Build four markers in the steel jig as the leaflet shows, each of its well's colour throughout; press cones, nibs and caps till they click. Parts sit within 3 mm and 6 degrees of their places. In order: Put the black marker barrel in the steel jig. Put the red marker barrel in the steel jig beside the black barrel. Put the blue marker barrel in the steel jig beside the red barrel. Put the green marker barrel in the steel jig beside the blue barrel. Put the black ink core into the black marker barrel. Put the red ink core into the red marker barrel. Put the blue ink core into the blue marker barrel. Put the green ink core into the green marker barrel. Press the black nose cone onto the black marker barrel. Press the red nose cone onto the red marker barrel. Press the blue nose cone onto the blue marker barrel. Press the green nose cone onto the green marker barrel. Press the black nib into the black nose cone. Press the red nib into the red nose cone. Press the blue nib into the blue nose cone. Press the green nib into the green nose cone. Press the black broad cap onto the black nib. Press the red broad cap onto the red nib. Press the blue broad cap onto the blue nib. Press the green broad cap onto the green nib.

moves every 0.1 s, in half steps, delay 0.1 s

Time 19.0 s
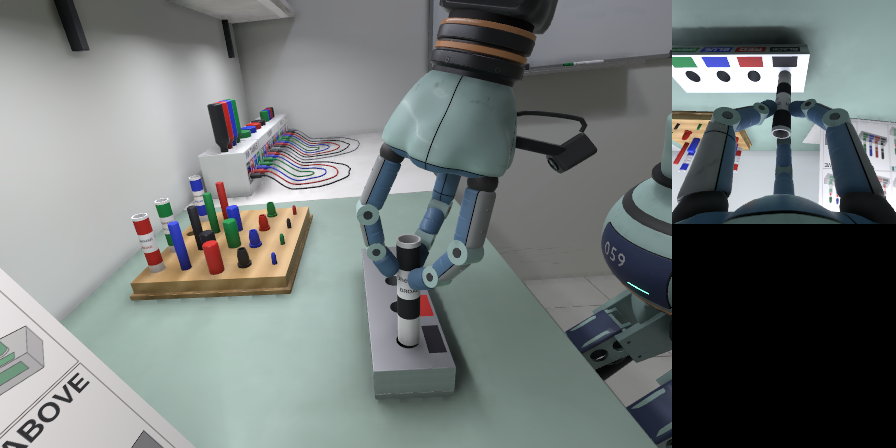C525 R512540315471596501450486415015t500482647i513507646m488507646e586429356

R498512501
R500512500
R499510498502500499500
R499510498
R498512496504500500500
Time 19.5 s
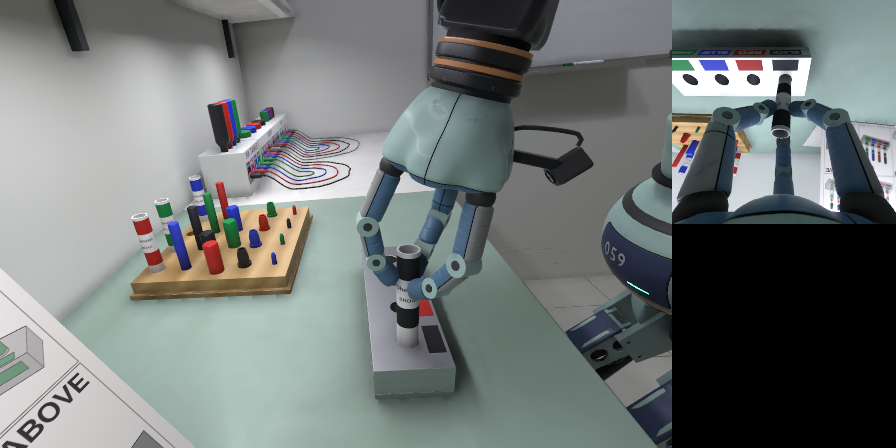C525 R511543315471596502450486415015t500482647i513507646m488506646e585430355

R501512497
R501510497
R499510498502500499500
R499512498
R500512500
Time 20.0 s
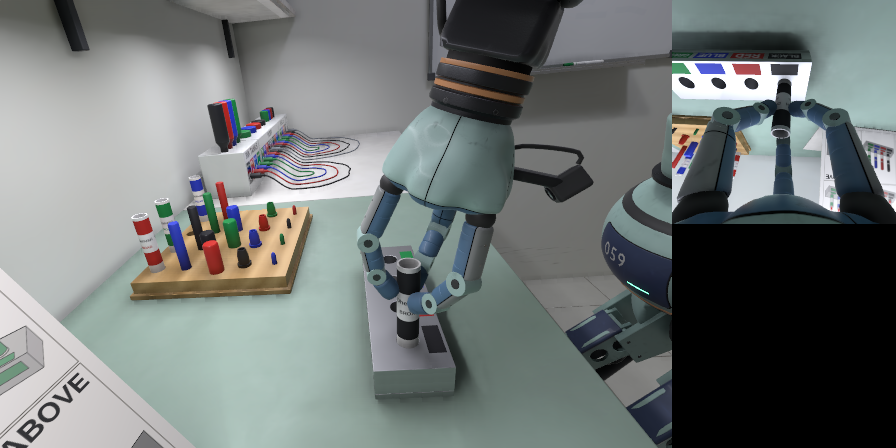C525 R511546315472596504450489414015t500482647i513507646m488506646e583432353

R500508500t500511495i492490495m506496497
hold
hold
Ri491491495
R500502500t500505498i496496498m503498499
Rt500499500i500500499m499500500
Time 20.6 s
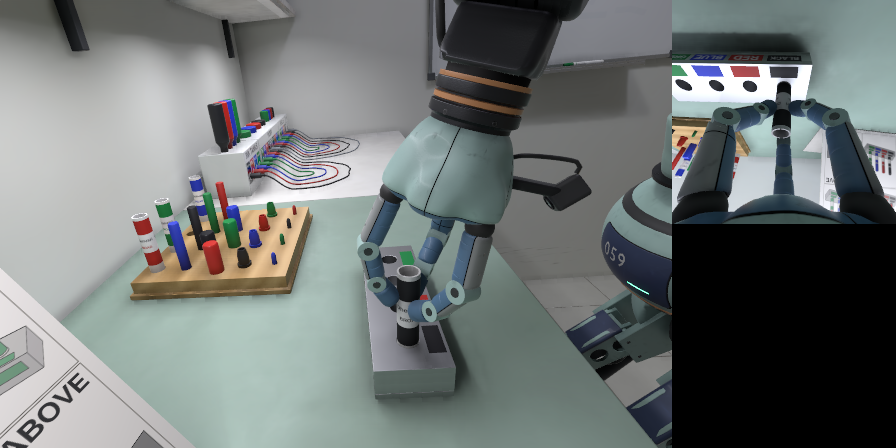C525 R511547314472596504450489414015t500482647i513507646m488507646e582432352

Rt500497500i502501500m498501500
R501502502t500496500i504502500m496502500
R502498504t500492500i509505500m491505500
R504490503t500494500m492505500
R501468502t500498500i505503500
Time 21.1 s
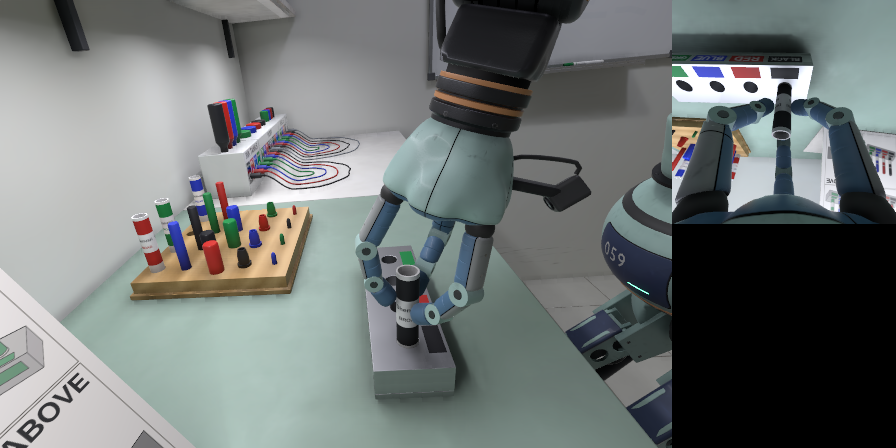C525 R511548315472596504450489414025t500477647i517510646m483509647e582432352

R497444504501500502500
R486424509
R474420515499500503500
R450446529500500504500
R425478543500500504500
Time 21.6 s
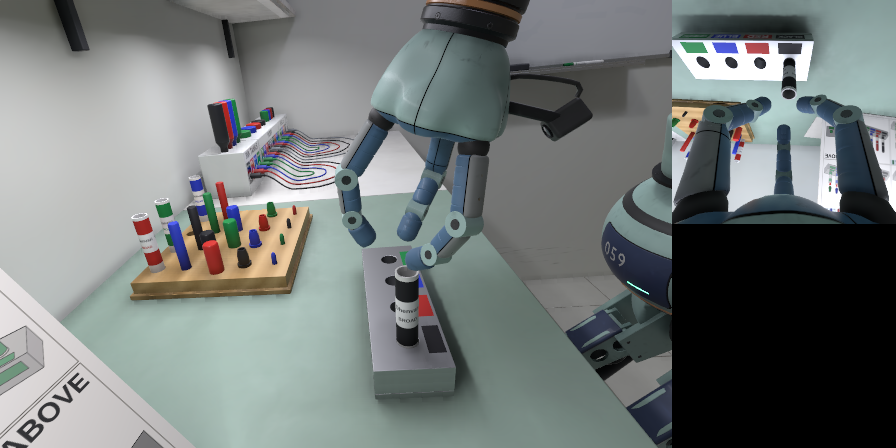C525 R510534316470595504450488414035t500475647i522512646m478513647e588428357

R415502548498500505500
R411508550499500507500
R415508550499500507500
R414508551499500507500
R414510551499500507500
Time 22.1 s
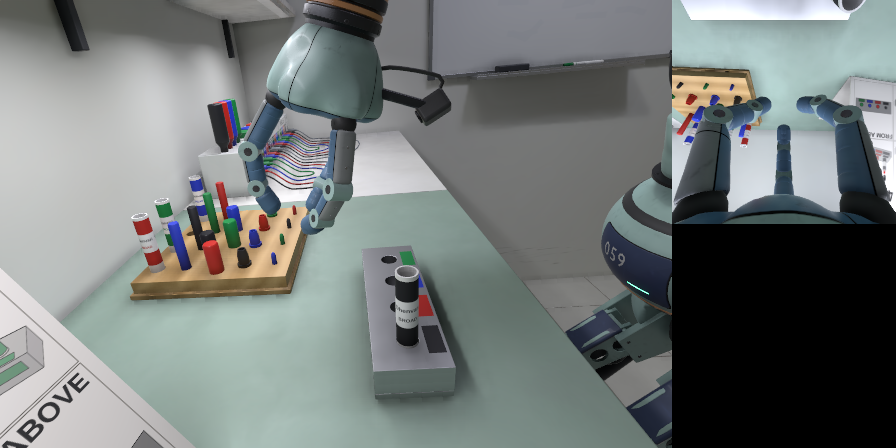C525 R486530330466594503451485414035t500475647i522512646m478513647e579433359

R413510549499500507500
R413508549499500507500
R414508551499500507500
R414510551499500507500
R413510549499500507500
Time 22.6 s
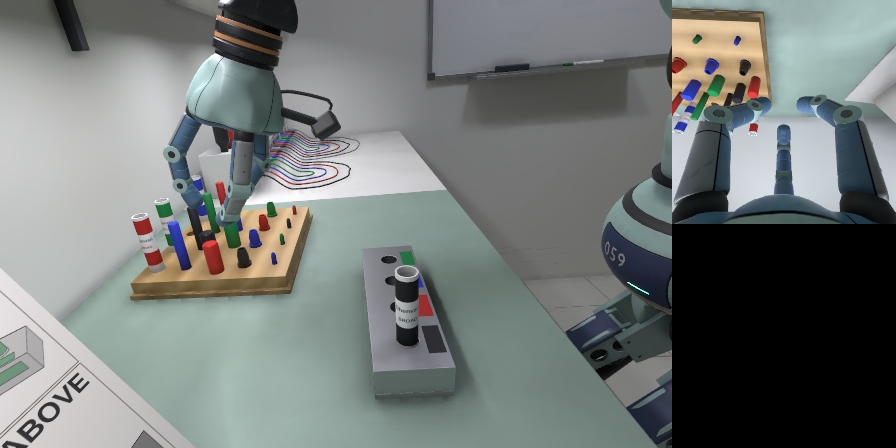C525 R462532344461592502452481414035t500475647i522512646m478513647e565444362

R413508549499500507500
R414508551
R416510547500500504500
R421510543500500504500
R439512534
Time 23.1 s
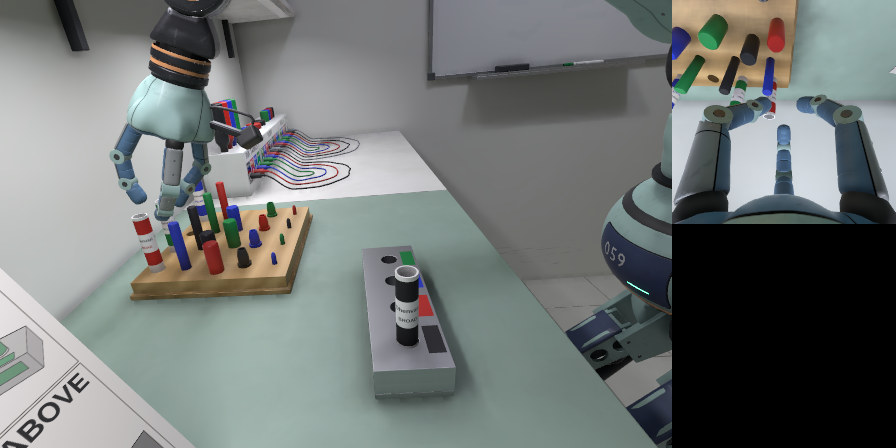C525 R441534356458591501452479415035t500475647i522512646m478513647e550463366

R460512524
R480508510
R494506501
hold
R500502500
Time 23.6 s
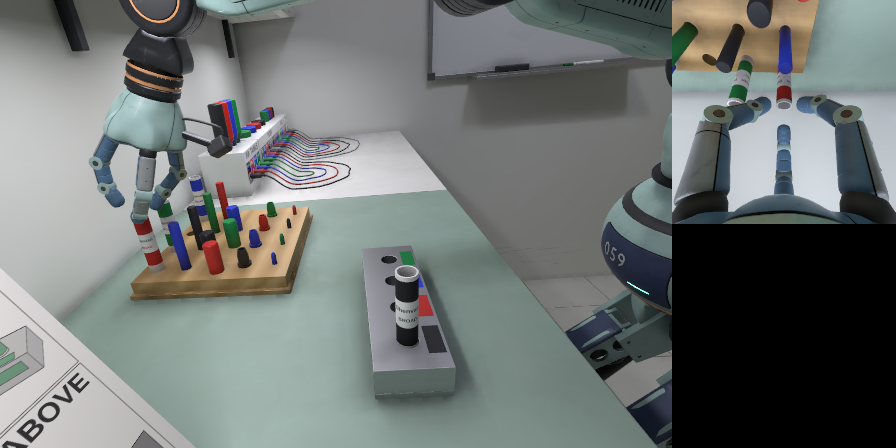C525 R429537363457590501453478415035t500475647i522512646m478513647e543479368

hold
hold
hold
R500522500t500505500i496498500m504498500
R498542501
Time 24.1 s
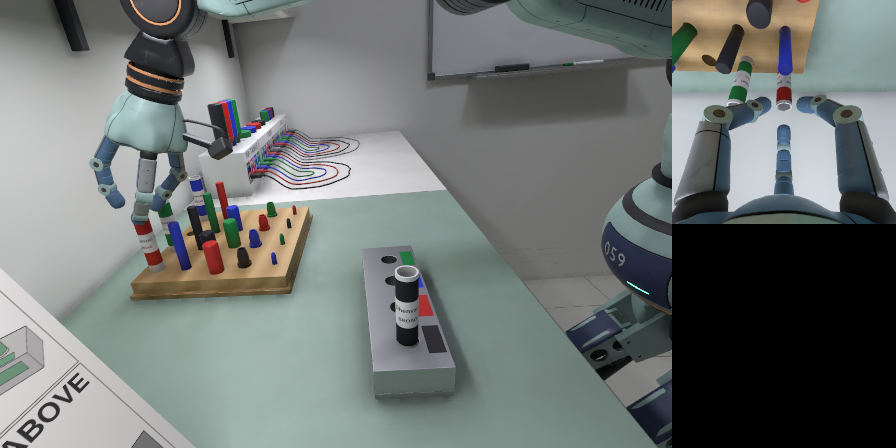C525 R429538363456590501453478415035t500475647i522512646m478513647e543478368

R498544501t500505500i496498500m504498500
R500534500t500505500i496498500m504498500
R500518500t500505500i496498500m504498500
Rt500505500i496498500m504498500
Rt500505500i496498500m504497500
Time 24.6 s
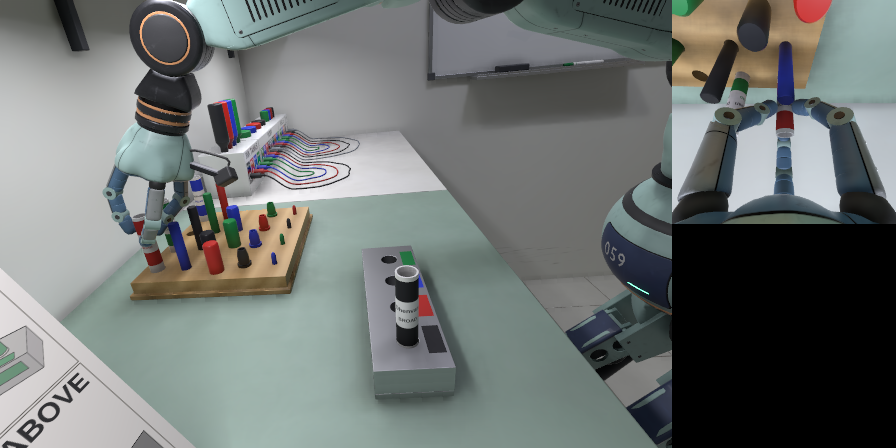C525 R429546363456590502453478415021t500483647i517509646m483510647e543480368

Rt500502499i498499499m502499499
Rt500505497i494496496m507496496
R500498500t500508496i490494494m511494494
R500478500t500508496i489493494m511494494
R502452499
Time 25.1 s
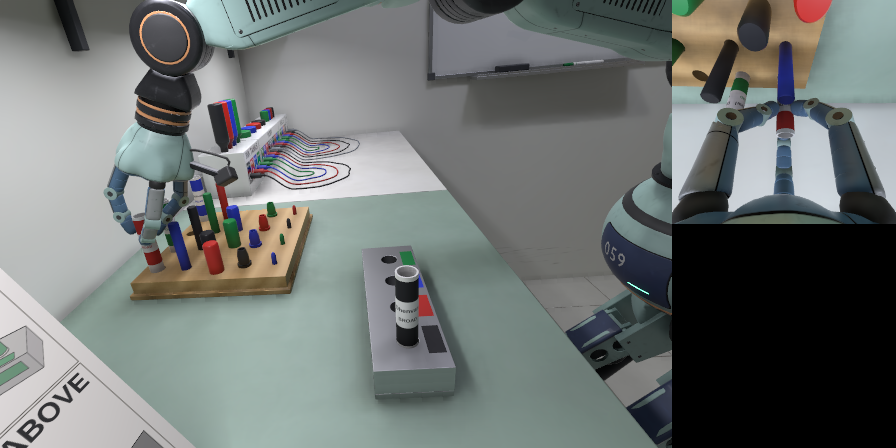C525 R429546363456590501453478415017t500485646i515509646m485508646e543480368

R505432497500500504500
R513420496500500509500
R530418488500500513500m509496496
R550424480502500517500
R570440470501500506500
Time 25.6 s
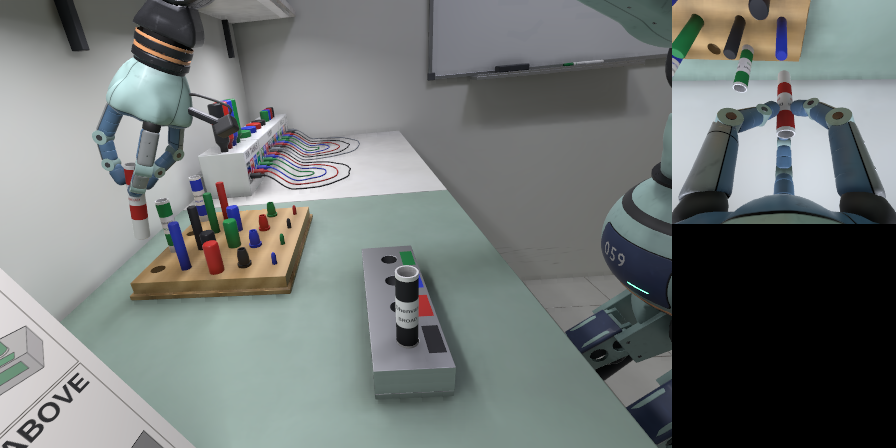C525 R434526361449586502455475415016t500485646i515509646m486508645e549465368

R585460465499500489500
R590482461499500480500
R593498459500500478500
R595510458499500480500
R596520460498500483500
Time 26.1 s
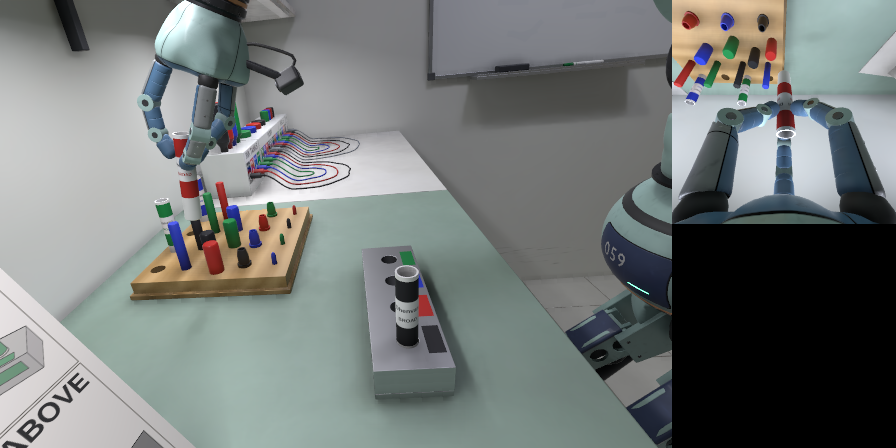C525 R458520351457590502452479415016t500485646i515508646m486508645e566443366

R596526460500500487500
R595530458499500489500
R593532459500500491500
R593532462
R594530461499500494500
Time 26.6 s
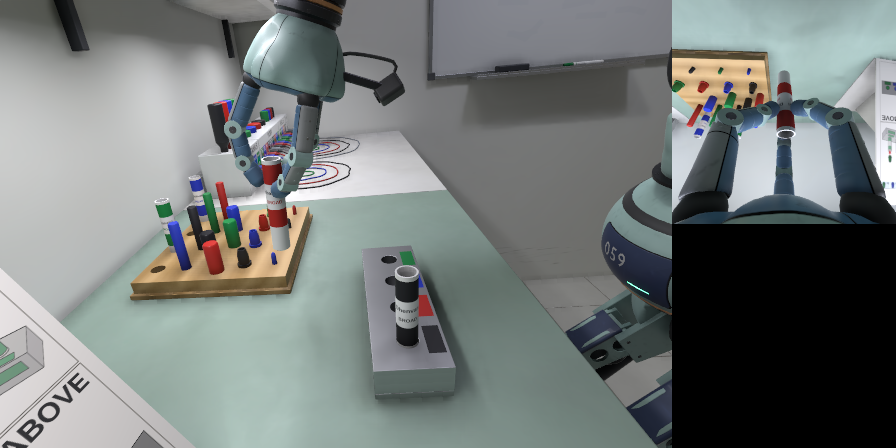C525 R484527340465594501451483415016t500485646i515508646m486508645e579432364

R595530458499500494500
R592530460
R583528464500500496500
R565526473
R542522482
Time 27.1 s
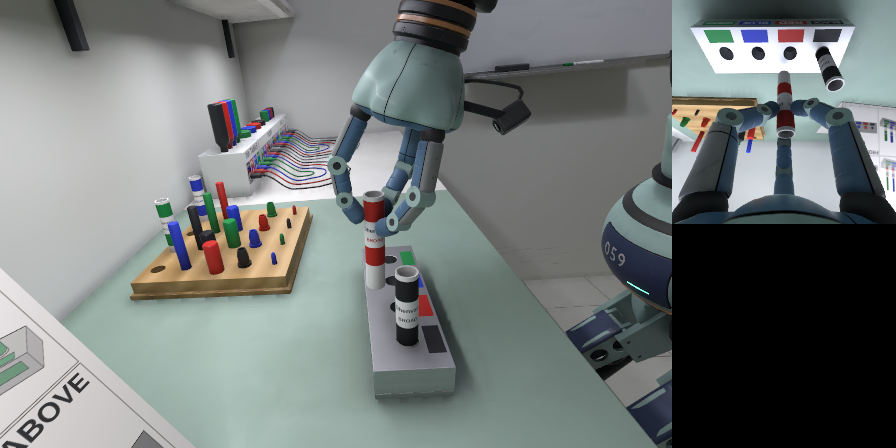C525 R508535329468595501450484415016t500485646i515508646m486508645e590426363

R521514492
R505508497
R500504500
hold
hold
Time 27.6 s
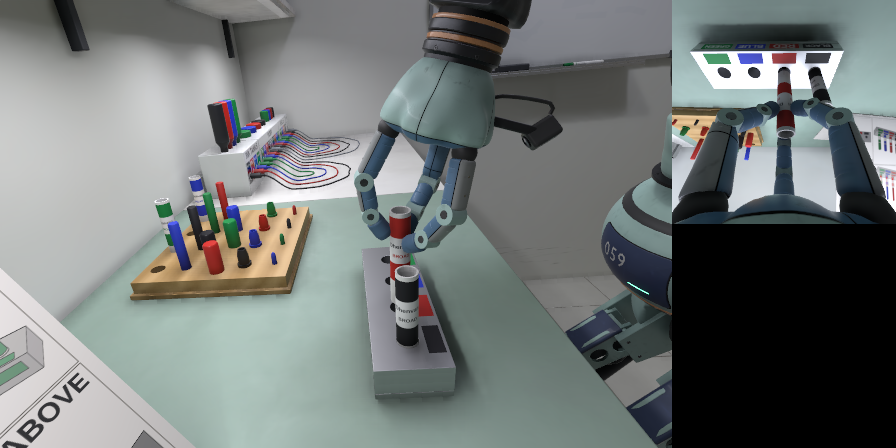C525 R512538328469595501450484415016t500485646i515508646m486508645e591425362

Rt501508496i489493494m508496497
hold
hold
R500502500
R498508501
R498512501
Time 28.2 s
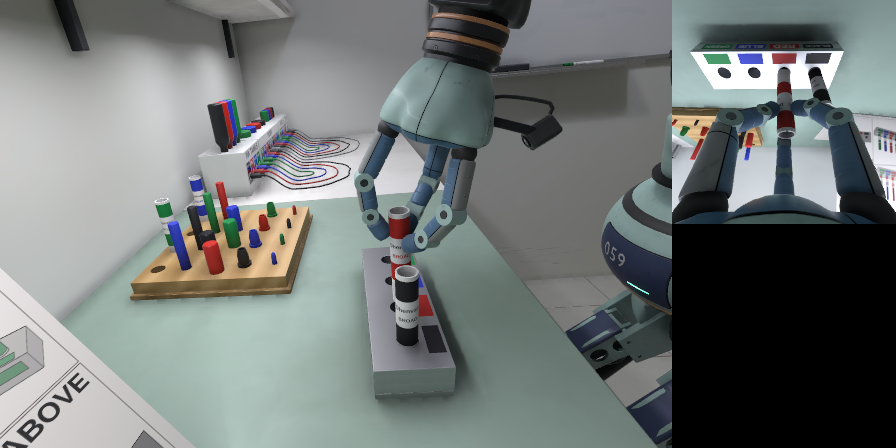C525 R512538328469595501450484415016t500486646i515508646m486508646e590425362

R500512500
R500510500
R500510500
R500512500
R500500500
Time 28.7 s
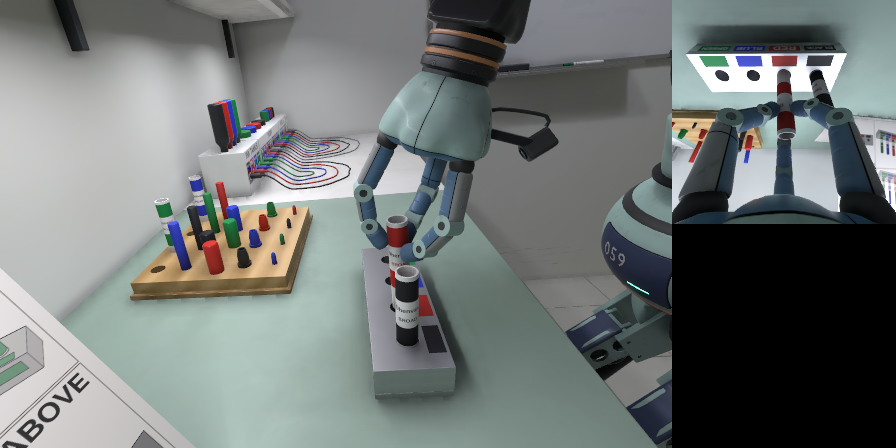C525 R512541328469595501450484415016t500486646i515509646m486508646e589426361

hold
Rt501506497m510496495
hold
hold
hold
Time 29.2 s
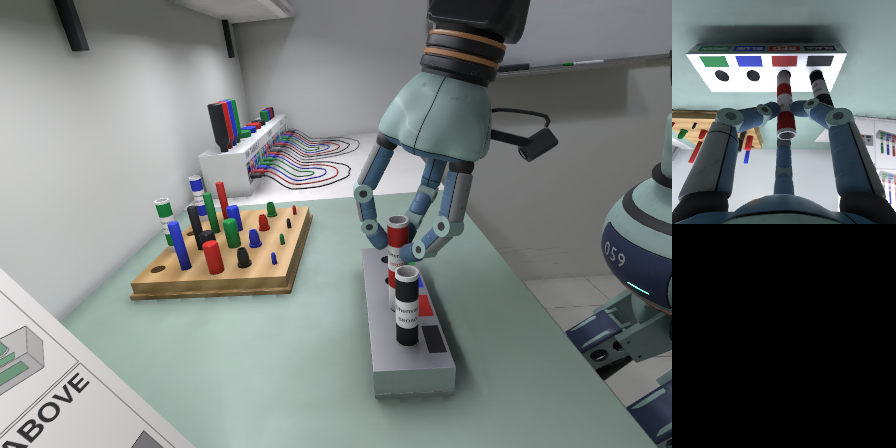C525 R512541328469595501450484415015t500486645i514509646m486508646e589426361

hold
R501498497
R503496496
R503500496
R501506497t501507497m509498496
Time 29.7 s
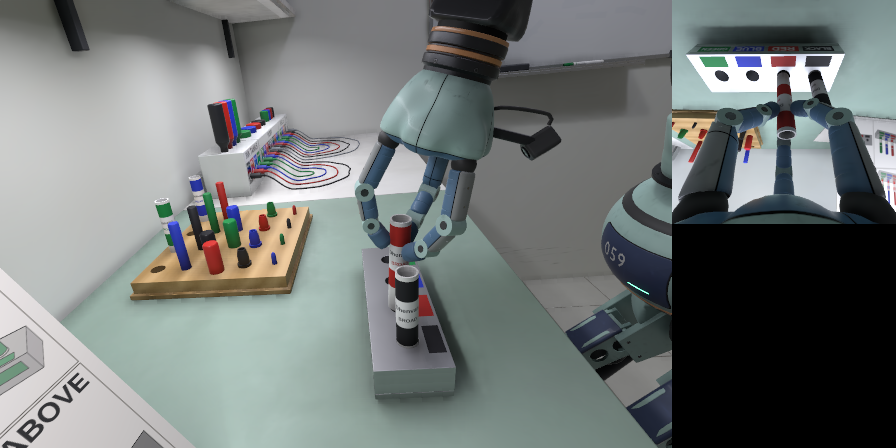C525 R512540327469595501450485415015t500486646i515508646m486508646e589426361

R500512500
R499512503
R500498500
R499498498
hold
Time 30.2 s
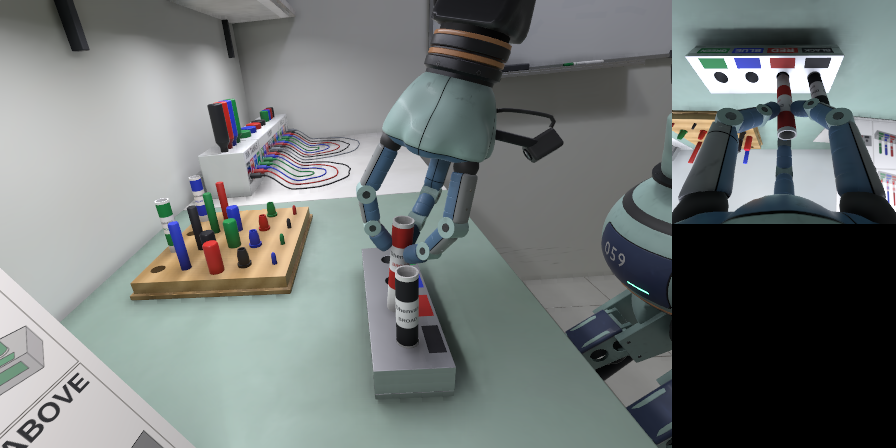C525 R512541327469595501450484415015t500486646i515509646m486509646e589426361

hold
hold
hold
R499492498
R499486498
R500490500
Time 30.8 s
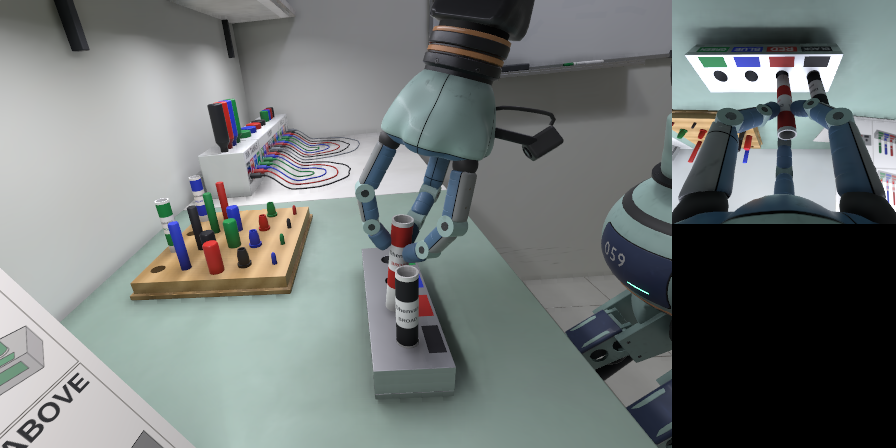C525 R512540327469595501450485415015t500486646i515509646m486509646e589426361

R500496500
hold
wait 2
R501502502497500499500
R503506505496500497500
R503508505497500495500
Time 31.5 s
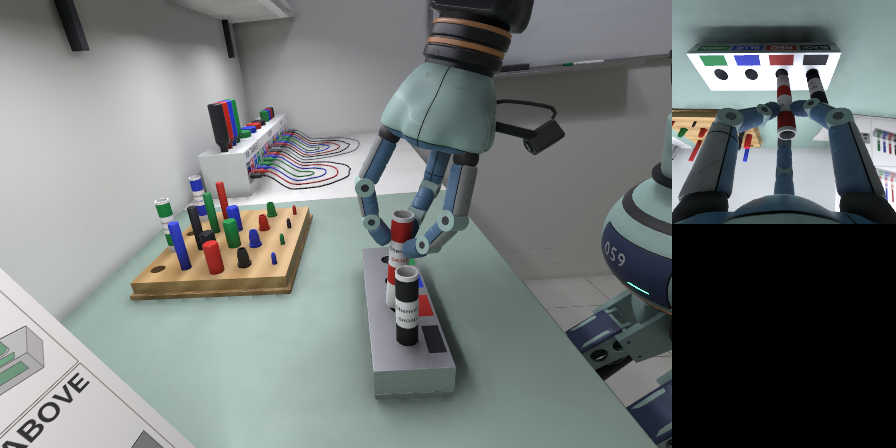C525 R512539327469595500450484415015t500486646i515509646m486509646e590426361

R502508504
R500510500499500498500
R500512500498500496500t501506497
R498512501497500495500
R496510502
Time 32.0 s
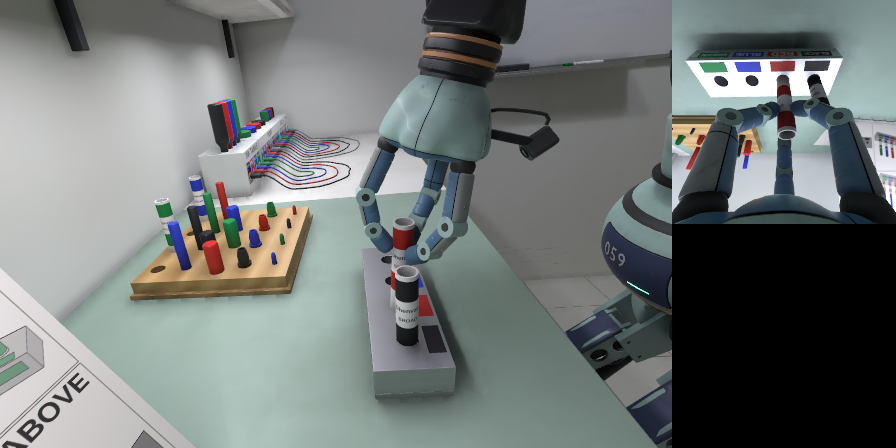C525 R513542327472596499450484415015t500486646i515509646m486509646e588427361

R496510502496500497500
R497510504496500497500
R497510504498500496500
R498512501
R498512501499500498500
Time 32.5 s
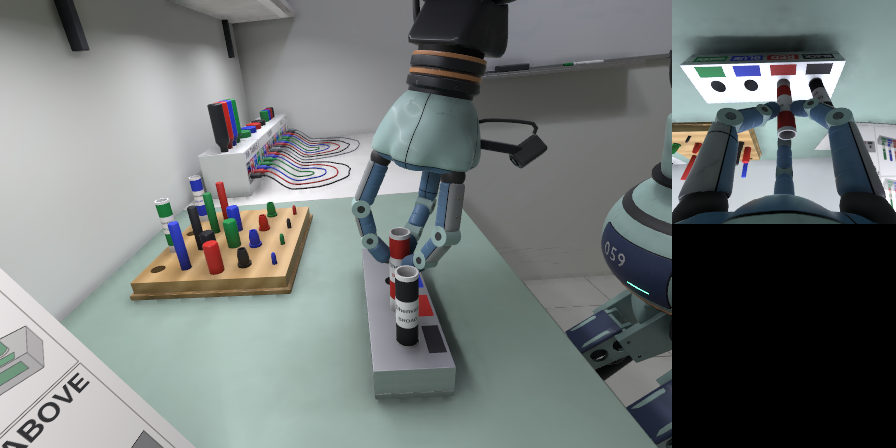C525 R512545328476597496449484415015t500486646i515509646m486509646e586428361

R500512500
R500510500
R500508500
hold
hold
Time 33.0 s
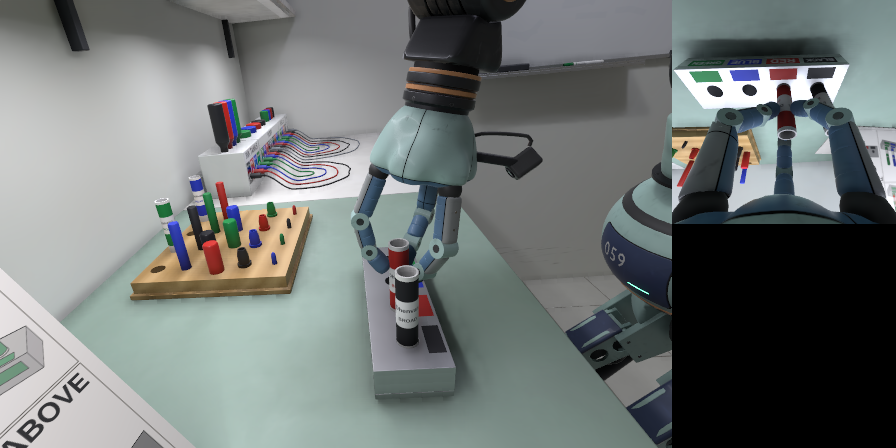C525 R512548328476597496449484415015t500486646i515509646m486509646e584429360

hold
Rt501503499i493496497m505498498
R500502500t500501500i499499500m501500500
Rt500498500i501501500m498501500
Rt500496500i503502500m497502500
R501498497t500491500i506503500m494504500
R501488497t500491500i507504500m493504500
R499464498i504502500m495502500
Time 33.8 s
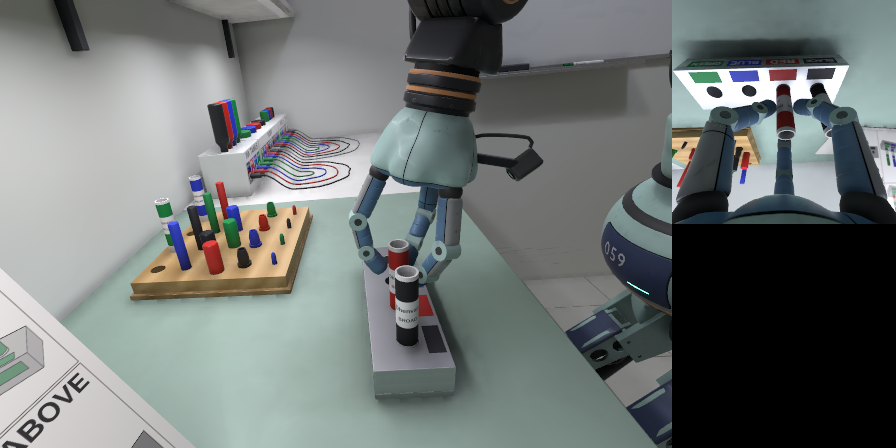C525 R512547328476597496449484416027t500479646i519511646m482511646e584429360

R497440504
R486420513501500502500t500499501
R472410525500500504500
R457426543501500506500m500500501
R440448560503502505500
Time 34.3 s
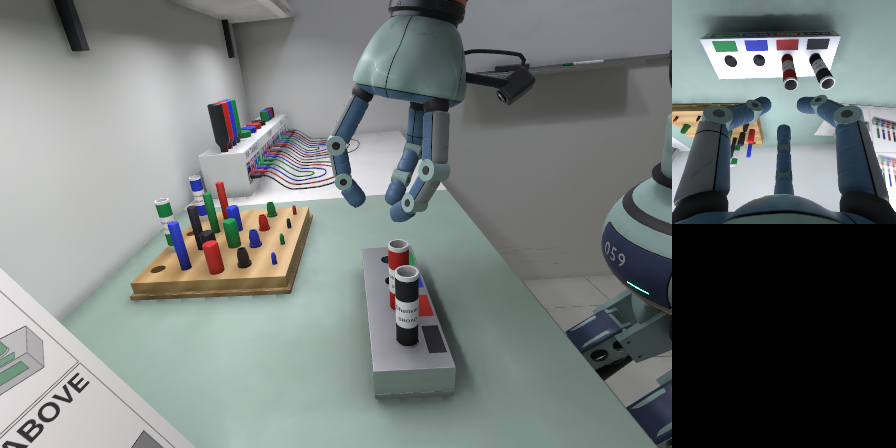C525 R508528332474596496449483415035t500475647i522513646m478513646e591425365

R430478570503502505500
R425500574503500505500
R425510574502500508500
R425514574502500508500
R426516576502500508500
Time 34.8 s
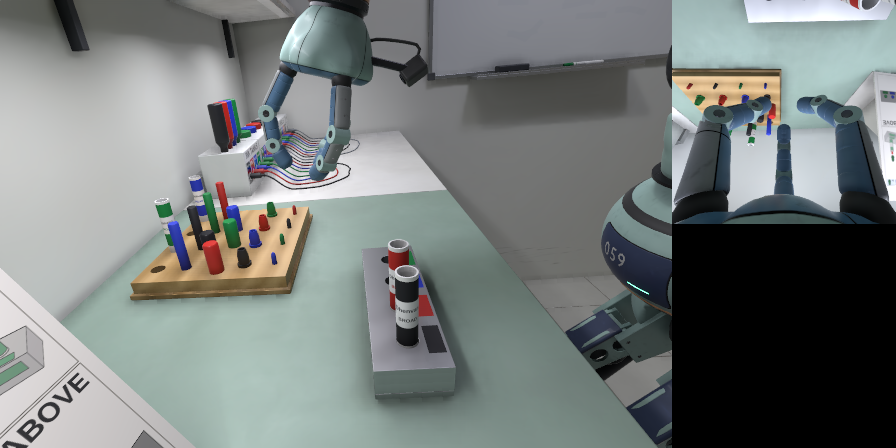C525 R488525351469595497450481415035t500475647i522513646m478513647e585427368

R424516577502500508500
R425514574504502507500
R425514574504502509500
R426516576503500510500
R424516577502500508500
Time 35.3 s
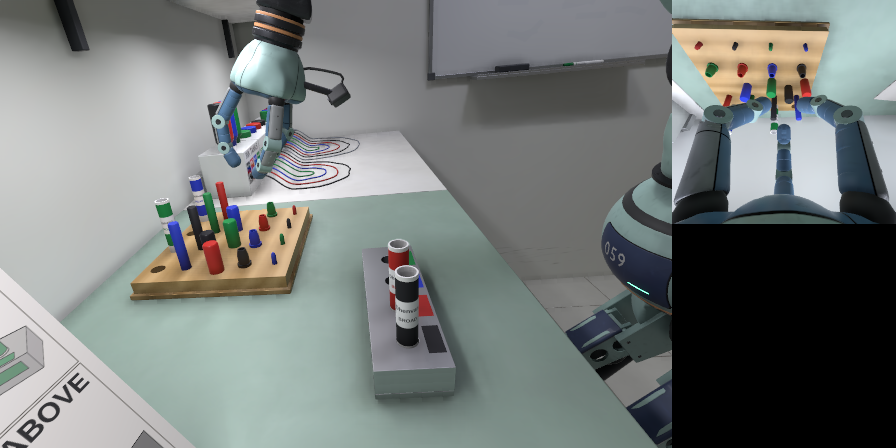C525 R467529372463593500451480415035t500475647i522513646m478513647e572436373

R425514574502500508500
R425514574502500508500
R423516575501502506500
R425516574501502506500
R426516572503500505500
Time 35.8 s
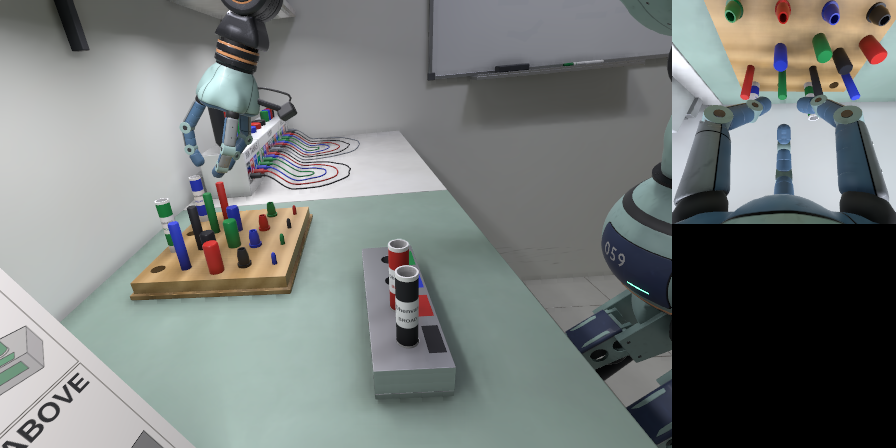C525 R448532391459591500452478415035t500475647i522513646m478513647e557452382

R430514567
R445516551
R463516534
R484512517
R495508504
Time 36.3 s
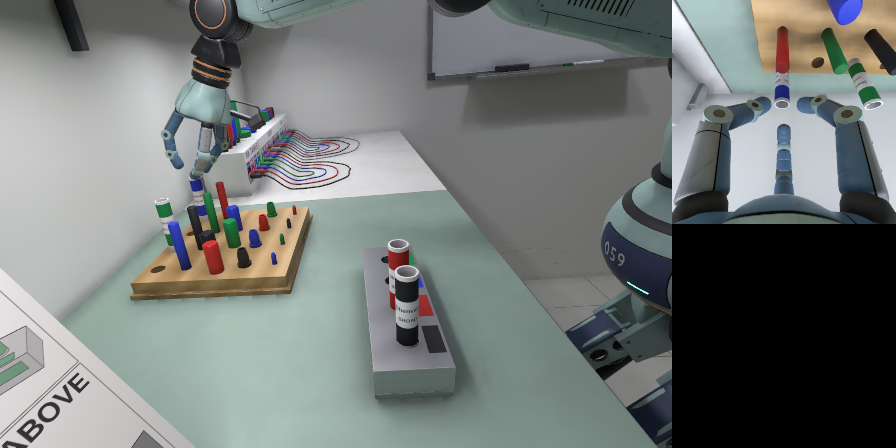C525 R432537408457590501452478415035t500475647i522513646m478513647e545477390

hold
hold
hold
hold
hold
R500522500t500506500i497498501m505497500
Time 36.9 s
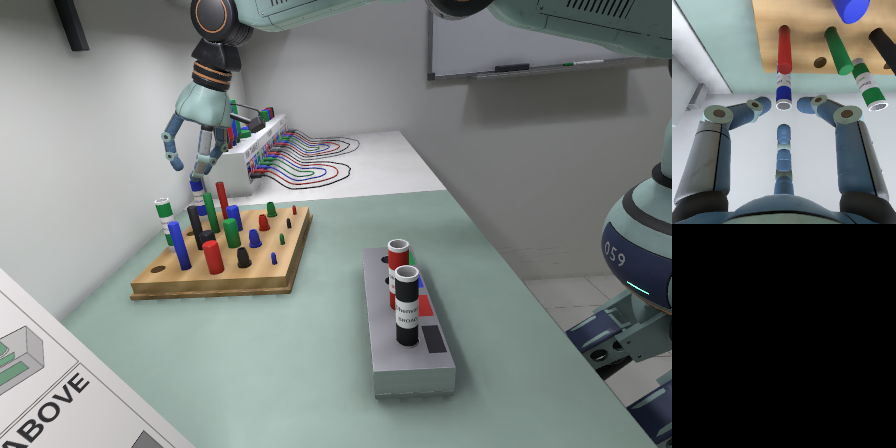C525 R432537408457590501452478415035t500475647i522513646m478513647e544478390

R500542500
R500546500t500506499i496498500m505497499
R500534500t500506500i495497500m505497500
R500518500t500505500i495497500m505497500
Rt500505500i495497500m505497500
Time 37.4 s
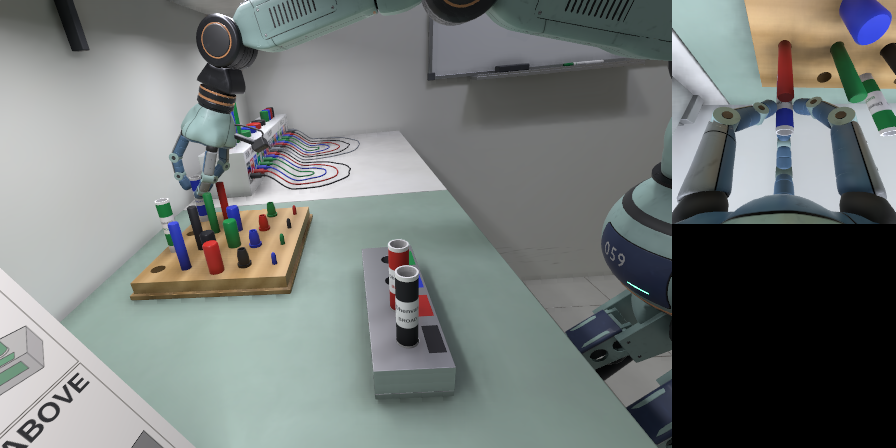C525 R432546408457590501452478415021t500483647i517510647m484509647e544480390

Rt500501499i498499499m502499499
Rt500504498i494497497m506497497
Rt500507496i490494494m510495494
R500496500t500509496i488493494m511494494
R500476500
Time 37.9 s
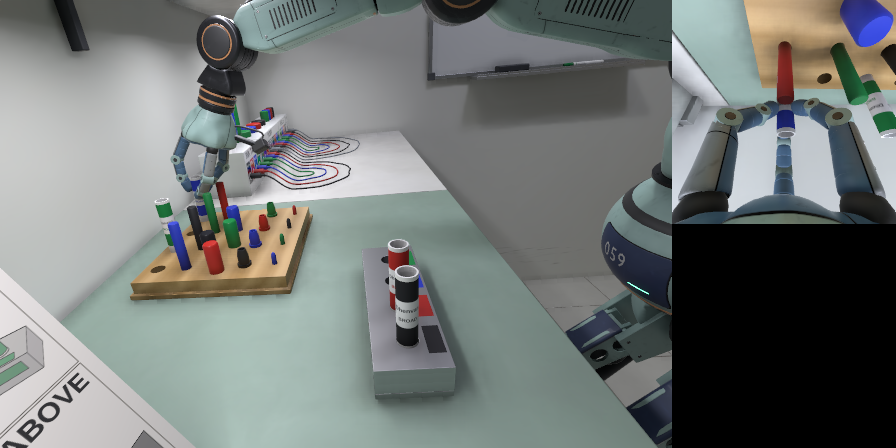C525 R432546408457590501452478415016t500485646i515509647m487507646e544480390

R502454499
R506432495499500503500
R515422486
R533426473501500506500
R551438458501500511500t500505498i492494496m505497498
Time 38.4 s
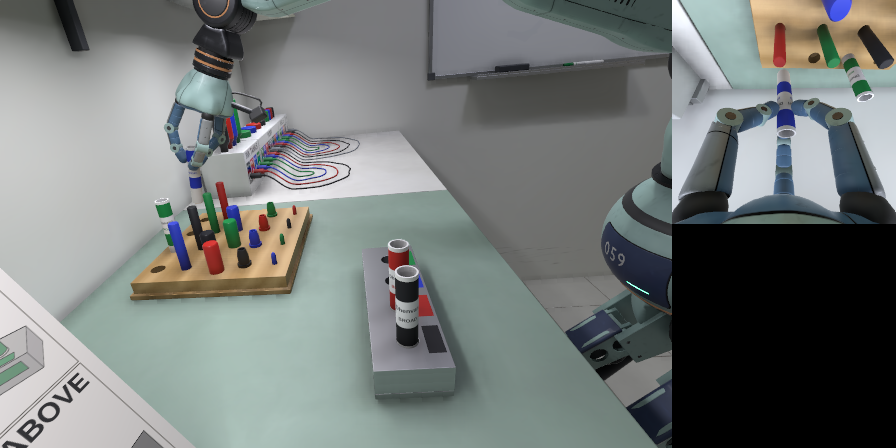C525 R434531406455589501453477415015t500485646i515509647m488507646e547472389

R567452445499500503500t500506497m506497497
R577470438500500491500t500507497i491493495m507496497
R578486433501500484500t500508496i489493494m508496495
R578496431498500483500m509495495
R578504433498500487500
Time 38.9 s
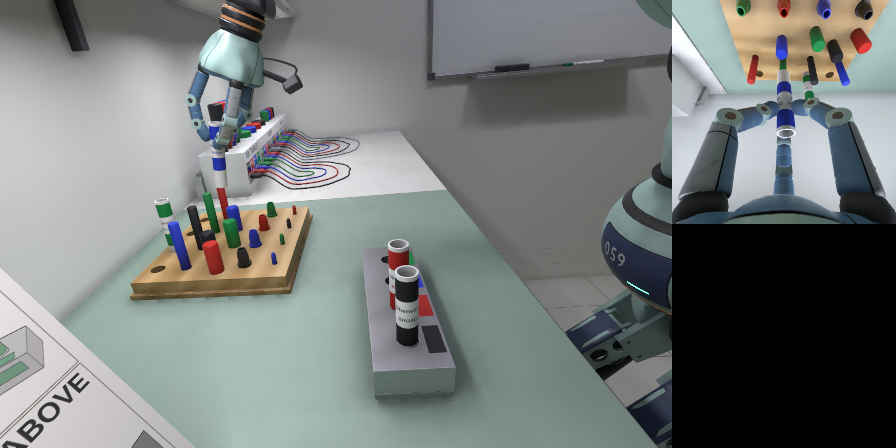C525 R453521390457590501452479415015t500485646i516509647m488507645e563445381

R580510432499500489500i489492494m508496496
R580514432500500491500
R580518432
R580518432499498494500
R578518433499498494500
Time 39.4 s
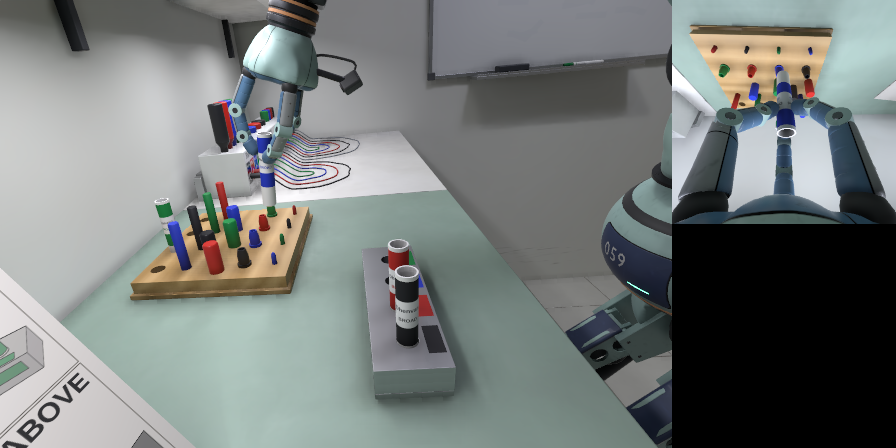C525 R476525371463593501451481415015t500485646i516508647m488507645e577433374

R578520433499500494500
R578520433499500494500t500509496m507495497
R581520434499500494500
R579520435500500496500
R576520436500500496500
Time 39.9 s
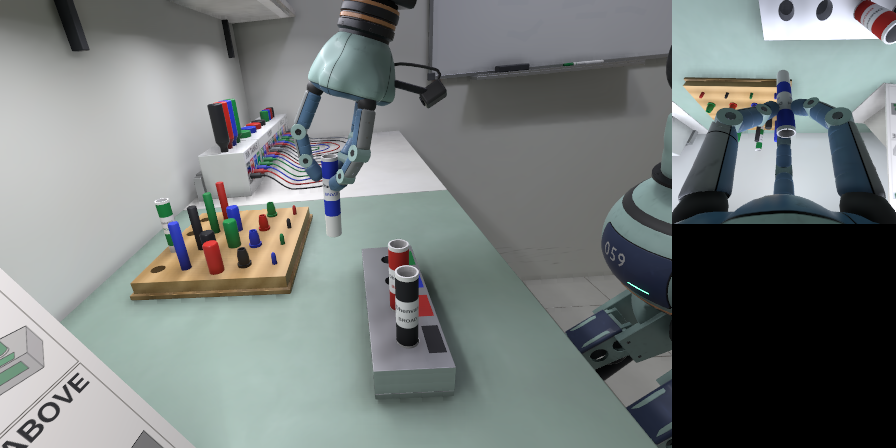C525 R495530354467594501450483415015t500485646i516508647m488507646e589426370

R570522439
R553526454
R533526473
R516520488
R505510496
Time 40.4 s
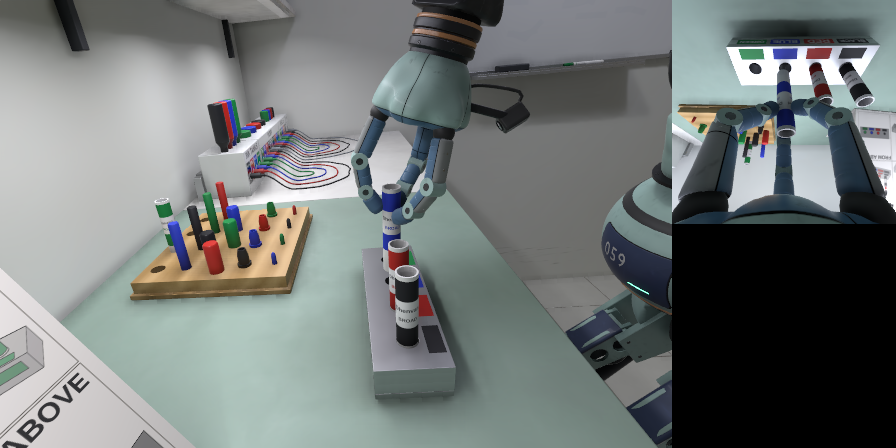C525 R512537340468595501450484415015t500485646i516508647m488507646e594423367

hold
R500502500
hold
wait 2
R500502500
R497506499
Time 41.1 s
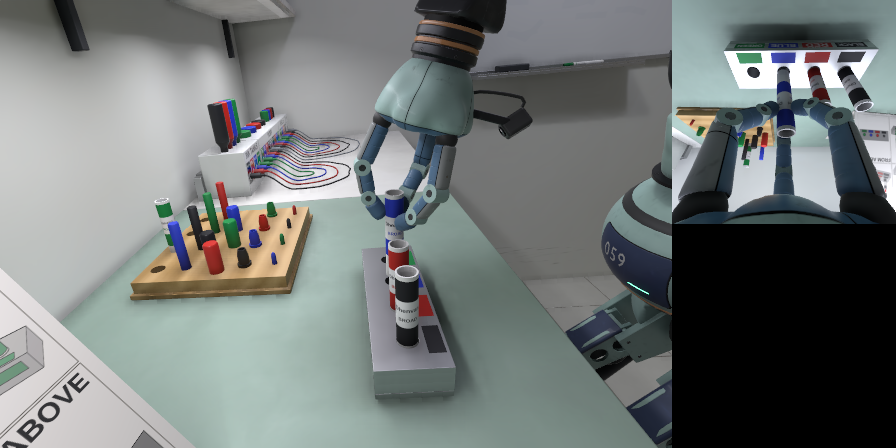C525 R512538340468595501450484415015t500485646i516508647m488507646e593424366

R497510499
R499510498
R500512500
R500512500t501509496i488492493m506496497
R500510500
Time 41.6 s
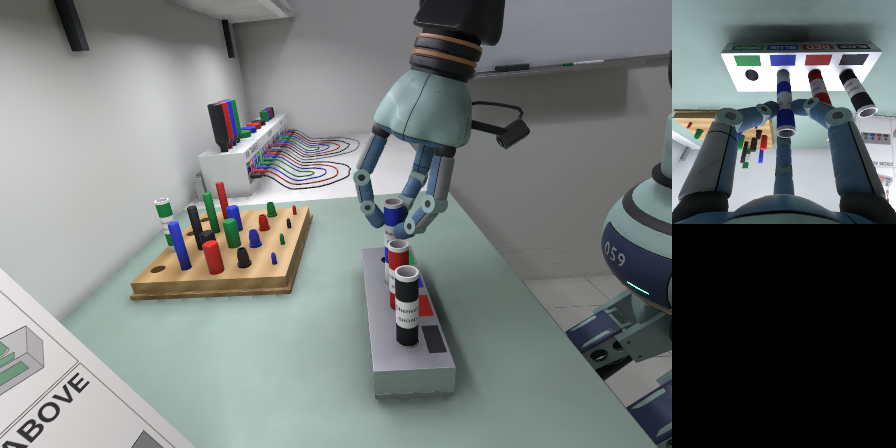C525 R512541340469595501450484415015t500485646i516508647m488507646e592424366

R500510500
R499510503497500499500
R499512503496500500500
R499512503496500500500
R499512503497500499500
